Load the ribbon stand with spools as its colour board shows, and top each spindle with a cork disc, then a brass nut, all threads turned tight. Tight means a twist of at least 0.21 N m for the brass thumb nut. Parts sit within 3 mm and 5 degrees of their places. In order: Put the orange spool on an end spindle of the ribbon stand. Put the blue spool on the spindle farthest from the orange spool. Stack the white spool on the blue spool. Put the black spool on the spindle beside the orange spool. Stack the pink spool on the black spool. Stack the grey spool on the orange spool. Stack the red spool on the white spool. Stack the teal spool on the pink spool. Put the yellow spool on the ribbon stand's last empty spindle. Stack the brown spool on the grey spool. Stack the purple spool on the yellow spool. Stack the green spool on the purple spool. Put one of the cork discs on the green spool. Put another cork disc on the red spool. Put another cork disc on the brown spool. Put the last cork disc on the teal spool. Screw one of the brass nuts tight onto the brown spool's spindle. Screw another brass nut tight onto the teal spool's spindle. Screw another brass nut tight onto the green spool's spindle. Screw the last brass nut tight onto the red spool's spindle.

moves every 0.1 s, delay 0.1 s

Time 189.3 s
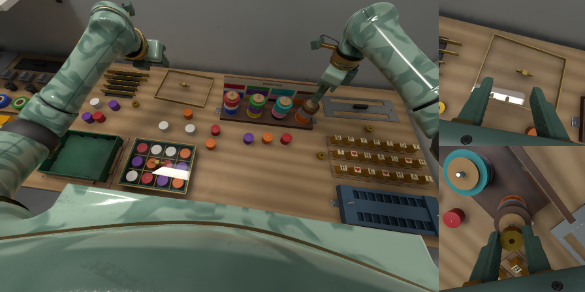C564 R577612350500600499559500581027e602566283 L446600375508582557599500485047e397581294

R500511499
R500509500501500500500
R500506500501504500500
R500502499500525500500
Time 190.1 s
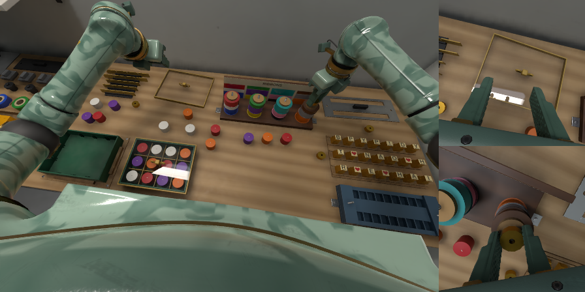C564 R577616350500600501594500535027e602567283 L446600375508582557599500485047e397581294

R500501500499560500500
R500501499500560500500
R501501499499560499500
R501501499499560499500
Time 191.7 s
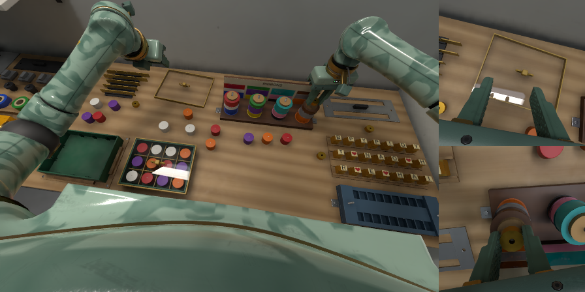C564 R577616350500600500402500520026e606557284 L446600375508582557599500485047e397581294

R499501499499560500500
R499501499499560500500
R499501499499555500500
R499501499499534500500
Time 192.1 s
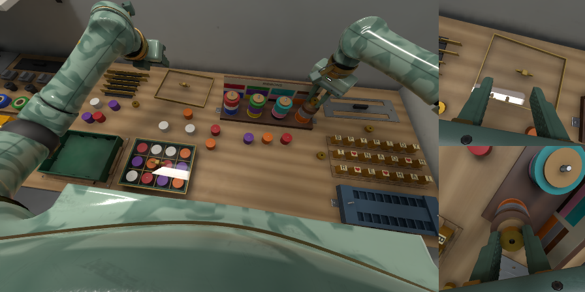C564 R577616350500600500445500584026e607555284 L446600375508582557599500485047e397581294

R500501499500512500500
R500501499500502500500
hold
hold
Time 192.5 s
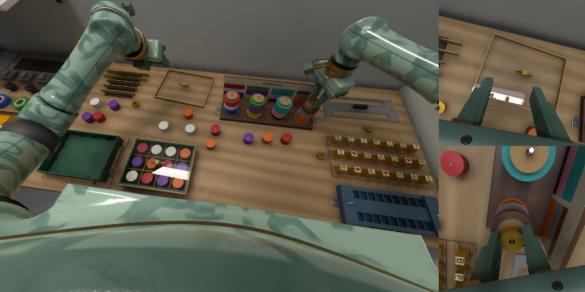C564 R577616350500600500474500596026e607554285 L446600375508582557599500485047e397581294

R499501499500499500511
hold
hold
hold
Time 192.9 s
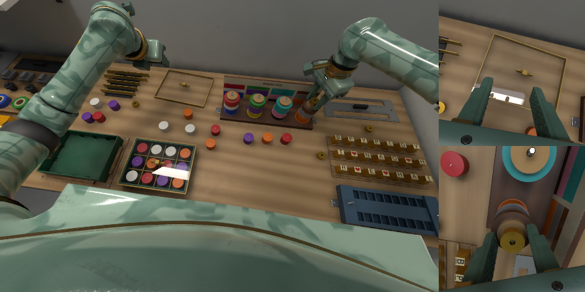C564 R577617350500600500473500596037e607554284 L446600375508582557599500485047e397581294

R500499499500496500500
R500499500500476500500
R500499500500454500500
R500498500500444500500
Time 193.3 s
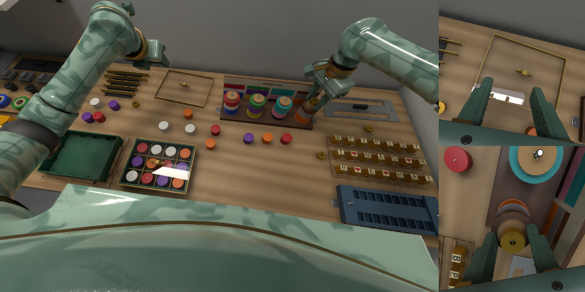C564 R577617350500600500450500587037e606555284 L446600375508582557599500485047e397581294

R501498500500442500500
R500499500501442501500
R500499500501442501500
R501499499500442500500
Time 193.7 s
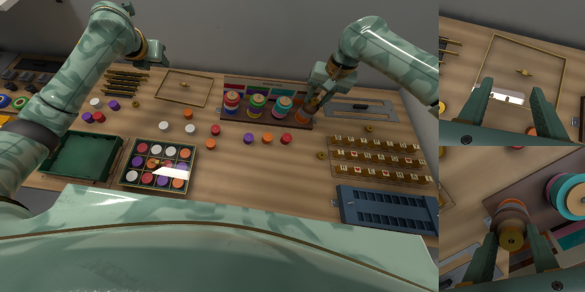C564 R577616350500600500402499518037e606558284 L446600375508582557599500485047e397581294

R500499499500443500500
R500500500501443500500
R500500500501442500500
R500499500500442500500
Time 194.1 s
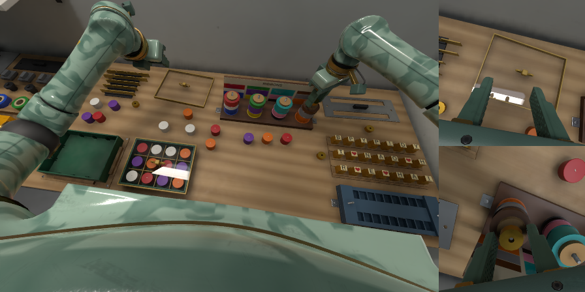C564 R577616350500600500423500437037e605560283 L446600375508582557599500485047e397581294

R500499500500442500500
R500500499501443501500
R500500499501443501500
R500499500501442500500
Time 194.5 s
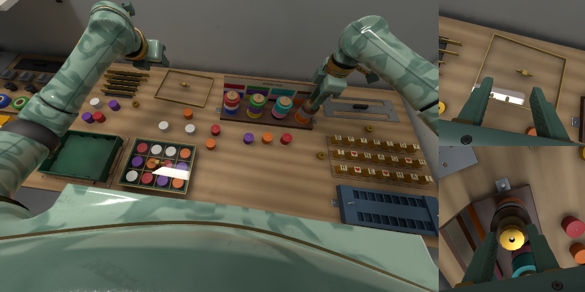C564 R577616350500600500499500400037e604563283 L446600375508582557599500485047e397581294

R499500500501442500500
R500500499501442500500
R501499499500442500500
R500500500500442500500
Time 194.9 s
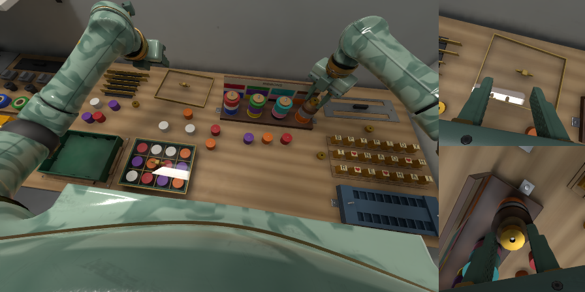C564 R577616350500600500576500435037e603565283 L446600375508582557599500485047e397581294

R500500500501443500500
R500499500501442501500
R500499499500443501500
R499500499500442500500
